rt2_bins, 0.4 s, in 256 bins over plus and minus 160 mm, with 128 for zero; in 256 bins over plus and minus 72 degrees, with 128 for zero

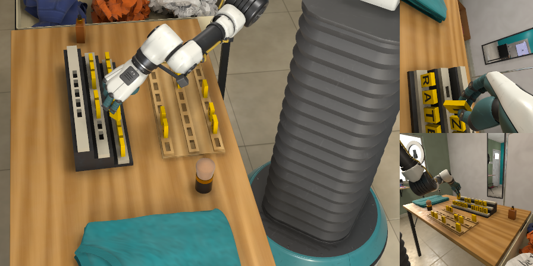R 507 -474 134, -5 -43 -90, 99 -15 1, 6, tips 15 36 124, 24 57 125, 7 57 126, -10 43 56, -22 41 51. Base. Camera 1541 267 1322, -64 -30 -71, -48 87 6

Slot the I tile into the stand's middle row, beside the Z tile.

0 138 104 115 128 128 75 255 128 128 128 128 128 128 128 128 128 128 128 128 128 128 128 128 128 128
